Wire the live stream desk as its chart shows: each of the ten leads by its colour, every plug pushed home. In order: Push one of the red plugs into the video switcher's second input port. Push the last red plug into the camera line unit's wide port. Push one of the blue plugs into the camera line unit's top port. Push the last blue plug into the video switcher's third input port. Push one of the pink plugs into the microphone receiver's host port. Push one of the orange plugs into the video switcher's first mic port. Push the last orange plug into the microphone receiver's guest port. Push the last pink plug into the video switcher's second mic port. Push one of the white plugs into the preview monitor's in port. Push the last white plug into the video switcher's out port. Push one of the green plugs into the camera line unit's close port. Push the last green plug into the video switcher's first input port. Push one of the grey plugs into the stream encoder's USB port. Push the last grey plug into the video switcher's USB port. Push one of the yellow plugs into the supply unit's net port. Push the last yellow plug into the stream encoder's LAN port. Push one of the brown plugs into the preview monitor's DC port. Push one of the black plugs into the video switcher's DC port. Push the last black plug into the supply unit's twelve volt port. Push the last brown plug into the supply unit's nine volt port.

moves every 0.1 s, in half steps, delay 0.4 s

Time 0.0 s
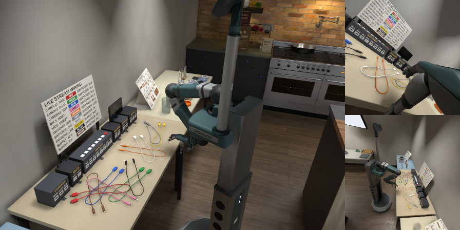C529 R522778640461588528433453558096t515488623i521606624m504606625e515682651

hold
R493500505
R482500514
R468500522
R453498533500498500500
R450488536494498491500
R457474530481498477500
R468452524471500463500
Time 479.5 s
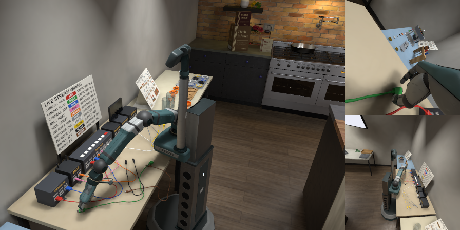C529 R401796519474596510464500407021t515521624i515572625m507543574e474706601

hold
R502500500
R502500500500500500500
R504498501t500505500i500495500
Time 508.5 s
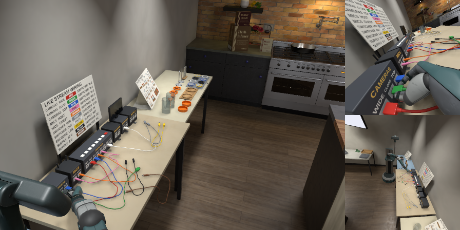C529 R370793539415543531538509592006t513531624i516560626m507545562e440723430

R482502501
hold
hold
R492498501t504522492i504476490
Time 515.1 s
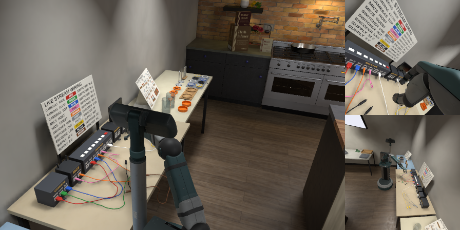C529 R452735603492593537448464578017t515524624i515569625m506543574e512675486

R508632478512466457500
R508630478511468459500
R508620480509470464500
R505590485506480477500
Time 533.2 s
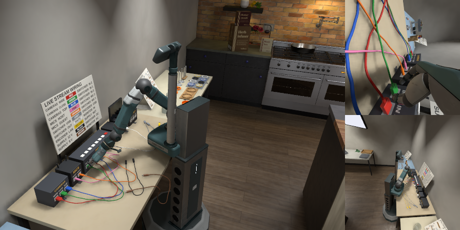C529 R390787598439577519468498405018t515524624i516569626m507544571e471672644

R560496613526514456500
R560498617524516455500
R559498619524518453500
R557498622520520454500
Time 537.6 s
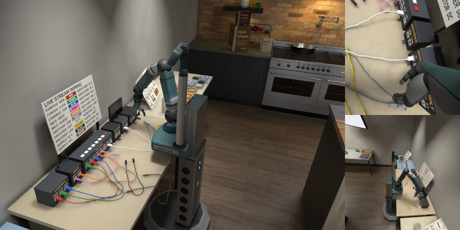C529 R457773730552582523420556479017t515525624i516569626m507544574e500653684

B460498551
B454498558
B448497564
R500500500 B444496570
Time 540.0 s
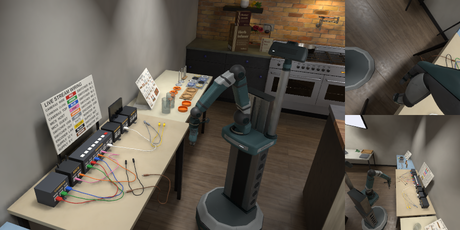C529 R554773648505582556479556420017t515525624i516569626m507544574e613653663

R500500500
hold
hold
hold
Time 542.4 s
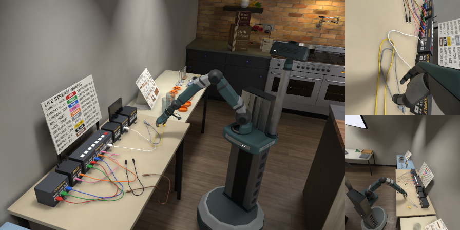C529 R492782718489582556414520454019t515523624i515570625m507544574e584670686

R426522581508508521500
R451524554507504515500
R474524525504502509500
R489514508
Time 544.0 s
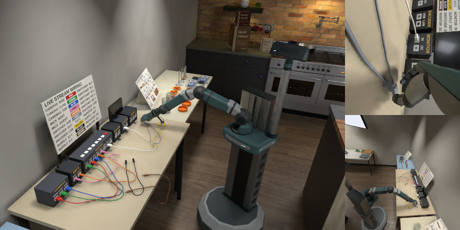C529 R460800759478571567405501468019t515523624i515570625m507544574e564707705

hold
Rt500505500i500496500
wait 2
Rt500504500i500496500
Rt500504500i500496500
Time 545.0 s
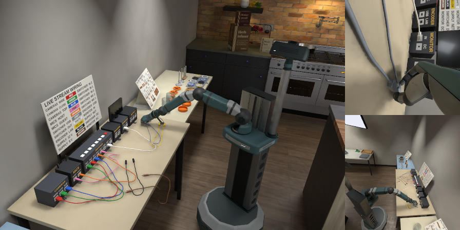C529 R460802760478571567405500469011t515529624i515566625m507544574e563711706

Rt500499500i500499500
Rt501509497i502491497m500499499
Rt502519493i503481492m500500497
Rt503527489i505475489
Rt503525490m500500497
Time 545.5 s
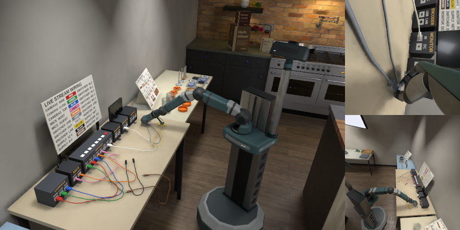C529 R460802760478571567405500469006t515532625i515561626m507544574e563711706

Rt503525490m500500497
Rm500500497
Rm500500497
hold
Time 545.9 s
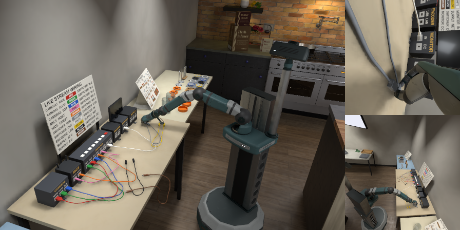C529 R460802760478571567405500469003t515534624i516559625m507544571e563711706

R502498500m500500497
R503486495
R504470489
R507450482500498500500m500500497
R514434475500498498500
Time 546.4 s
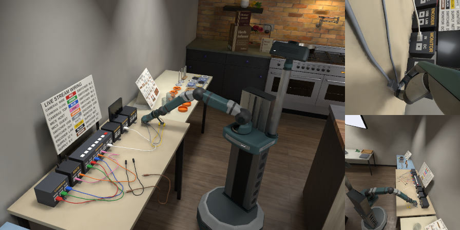C529 R460802760478571567405500469003t515534624i516559625m507544568e563711706

R525420469499498496500
R534412463499498496500
R537408460497498496500
R539406460498498498500
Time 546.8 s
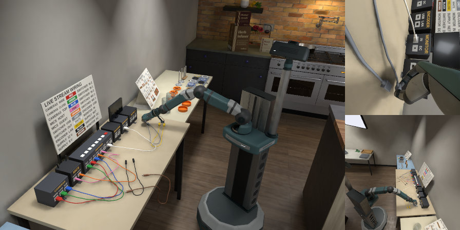C529 R460796757477571567405500468003t515534624i516559625m507544565e564705705

R540404462500496498500
R538404464
R536402465500496498500
R532402466500496500500
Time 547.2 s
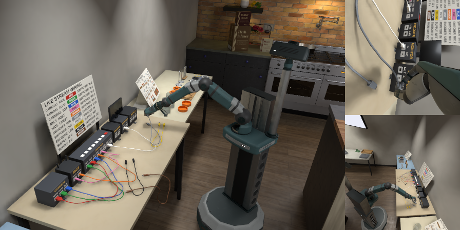C529 R467778750477572566406501466003t515534624i516559625m507544563e572687699

R530400466500498502500
R530398466501498504500
R530400466503496507500
R530400466504496511500
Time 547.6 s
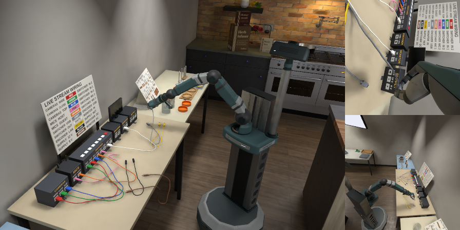C529 R475757741476572565407502463003t515534624i516559625m507544563e584671692

R529400468505498515500
R525398473505498515500
R519396480505498515500
R514396487505498517500
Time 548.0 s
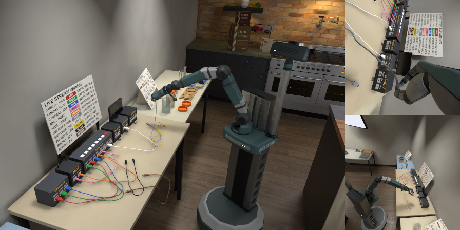C529 R481735734471570565408499461003t515534624i516559625m507544563e598661686

R507394493505500517500
R504394497505500517500
R502394500505500517500
R502392500508500519500
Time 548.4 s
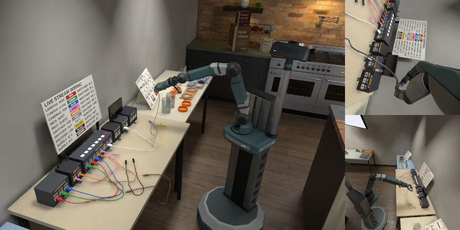C529 R487713728462563567410489458003t515534624i516559625m507544563e612654680

R500392500508500519500
R500392500506500519500
R500392500505500517500
R502392500505500517500
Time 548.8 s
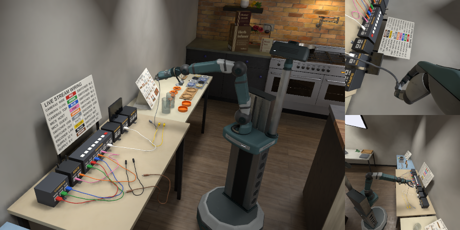C529 R487690727454555569412479457003t515534624i516559625m507544563e620652677

R502392500506500519500
R502394500508500519500
R500394500508500519500
R500394500505500517500
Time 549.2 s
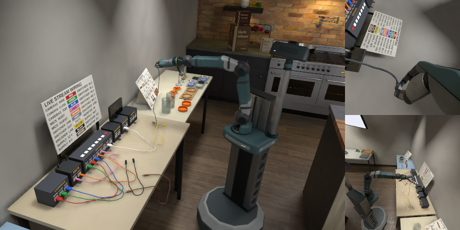C529 R487666727447545572415470456003t515534624i516559625m507544563e623651676

R500394500505500517500
R502394500508500519500
R502394498508500519500
R499394496506500519500
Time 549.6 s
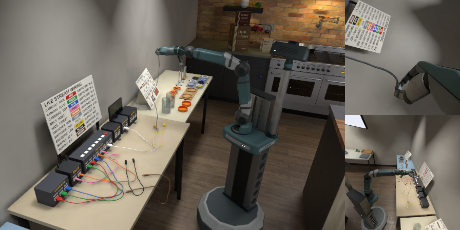C529 R487642727442534574420461455003t515534624i516559625m507544563e623651676

R496398489506498519500
R492408477506496519500
R485432450505490515500
R480456424505486513500
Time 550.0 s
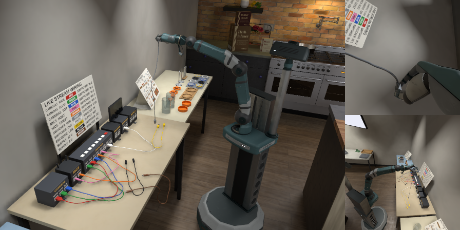C529 R488618727438523575426453453003t515534624i516559625m507544563e619652678

R476478405504482509500
R476492395501480506500
R478500392500480502500
R483500395500480500500
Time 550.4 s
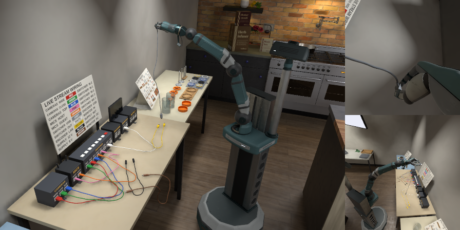C529 R486599722433513573434446449003t515534624i516559625m507544563e611654679

R488500413500484500500
R493500438500488500500
R496502466
hold
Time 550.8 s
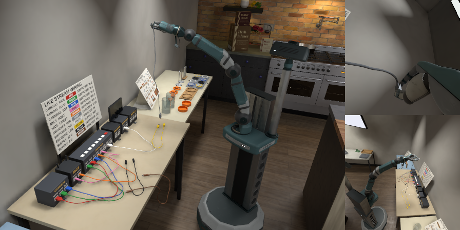C529 R480596700423508563444443439003t515534624i516559625m507544563e610655676

hold
hold
hold
hold
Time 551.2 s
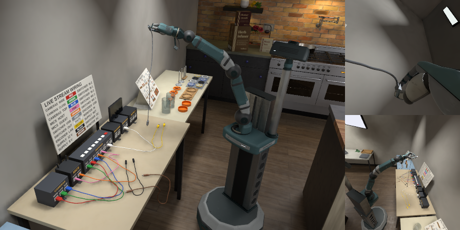C529 R478596687418508557449444435003t515534624i516559625m507544563e609655674

hold
hold
hold
hold
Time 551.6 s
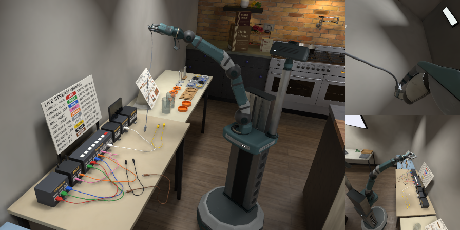C529 R478596686418508556450444435003t515534624i516559625m507544563e609655673

hold
hold
hold
hold
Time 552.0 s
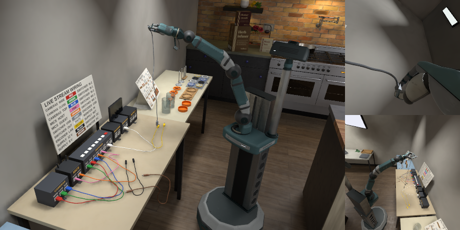C529 R478596686418508556450444435003t515534624i516559625m507544563e609655673

hold
hold
hold
hold
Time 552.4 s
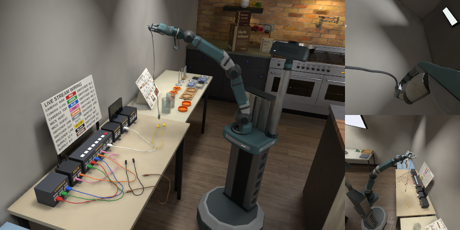C529 R478596686418508556449444435003t515534624i516559625m507544563e609655673

hold
hold
hold
hold
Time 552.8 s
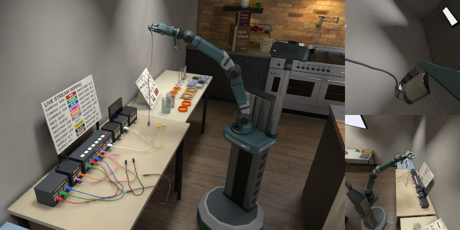C529 R478596686418508556449444435003t515534624i516559625m507544563e609655673

hold
hold
hold
hold
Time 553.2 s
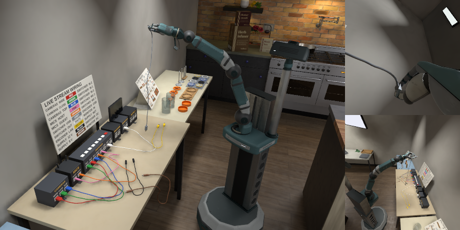C529 R478596686418508556449444435003t515534624i516559625m507544563e609655673

hold
hold
hold
hold
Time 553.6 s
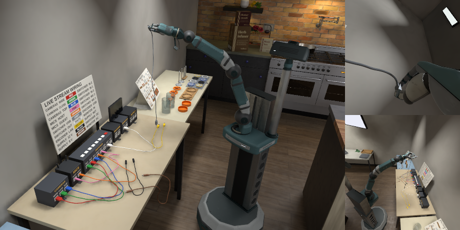C529 R478596686418508556449444435003t515534624i516559625m507544563e609655673

hold
hold
hold
hold
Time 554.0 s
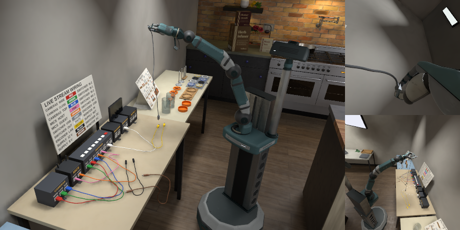C529 R478596686418508556449444435003t515534624i516559625m507544563e609655673

hold
hold
hold
hold
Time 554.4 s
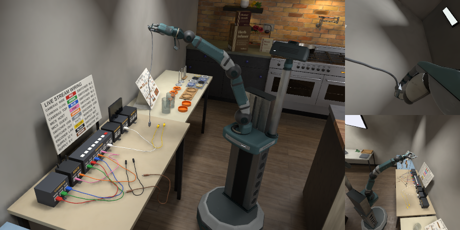C529 R478596686418508556449444435003t515534624i516559625m507544563e609655673

hold
hold
hold
hold
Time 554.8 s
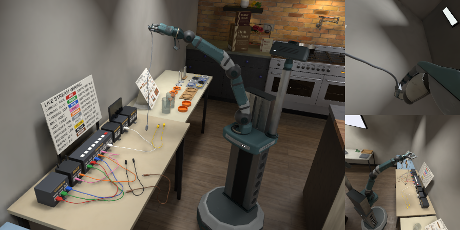C529 R478596686418508556449444435003t515534624i516559625m507544563e609655673

hold
hold
hold
hold
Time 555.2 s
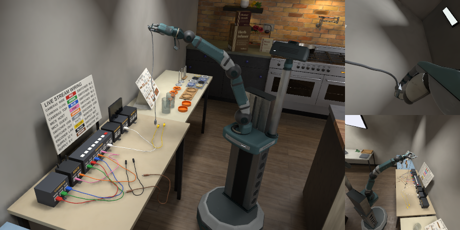C529 R478596686418508556449444435003t515534624i516559625m507544563e609655673

hold
hold
hold
hold
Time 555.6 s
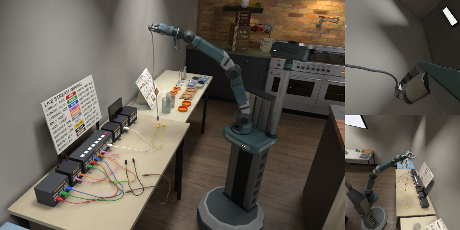C529 R478596686418508556449444435003t515534624i516559625m507544563e609655673

hold
hold
hold
hold
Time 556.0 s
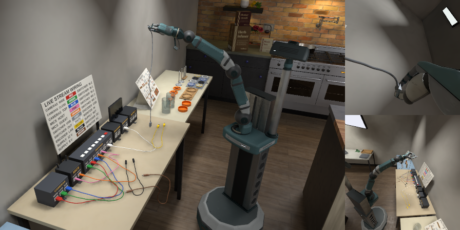C529 R478596686418508556449444435003t515534624i516559625m507544563e609655673

hold
hold
hold
hold
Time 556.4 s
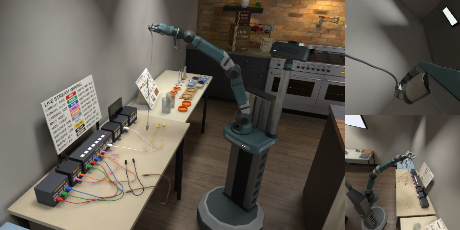C529 R478596686418508556449444435003t515534624i516559625m507544563e609655673

hold
hold
hold
hold
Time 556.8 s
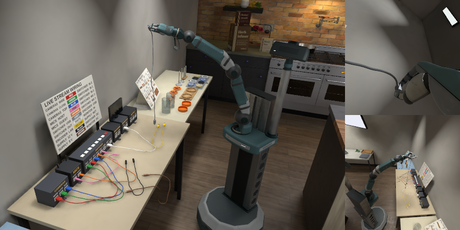C529 R478596686418508556449444435003t515534624i516559625m507544563e609655673

hold
hold
hold
hold
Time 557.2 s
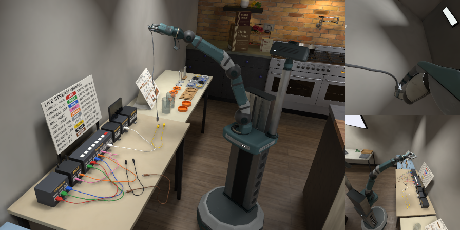C529 R478596686418508556449444435003t515534624i516559625m507544563e609655673

hold
hold
hold
hold
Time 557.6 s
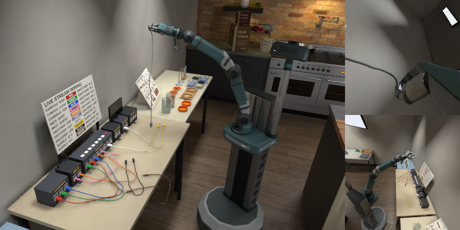C529 R478596686418508556449444435003t515534624i516559625m507544563e609655673

hold
hold
hold
hold
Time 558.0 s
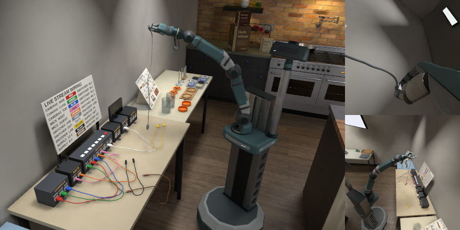C529 R478596686418508556449444435003t515534624i516559625m507544563e609655673

hold
hold
hold
hold
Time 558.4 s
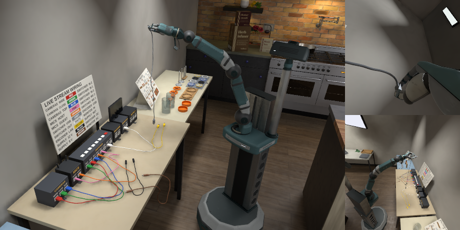C529 R478596686418508556449444435003t515534624i516559625m507544563e609655673

hold
hold
hold
hold
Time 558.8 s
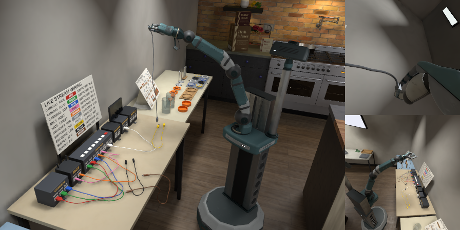C529 R478596686418508556449444435003t515534624i516559625m507544563e609655673

hold
hold
hold
hold
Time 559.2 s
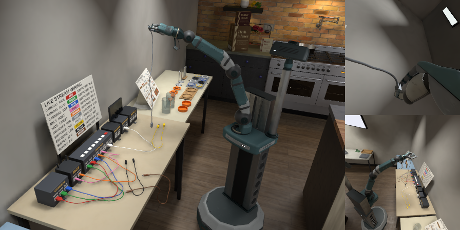C529 R478596686418508556449444435003t515534624i516559625m507544563e609655673

hold
hold
hold
hold
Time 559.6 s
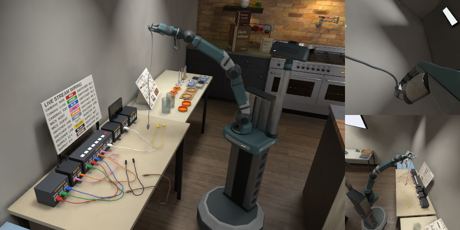C529 R478596686418508556449444435003t515534624i516559625m507544563e609655673

hold
hold
hold
hold
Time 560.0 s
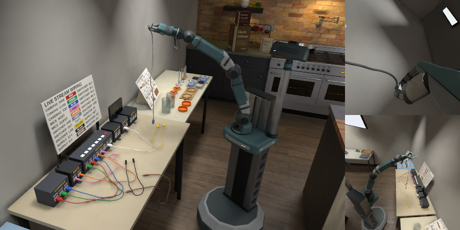C529 R478596686418508556449444435003t515534624i516559625m507544563e609655673

Rt504525490i504477490m500501499
hold
hold
hold
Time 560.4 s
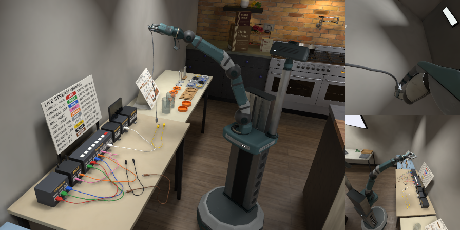C529 R478596686418508556449444435003t515534624i516559625m507544563e609655673

hold
hold
hold
Rt505525490i501476489
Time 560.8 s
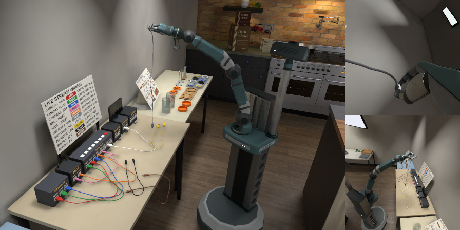C529 R478596686418508556449444435003t515534624i519560625m507545562e609655673

hold
hold
Rt506525490i501476489
hold
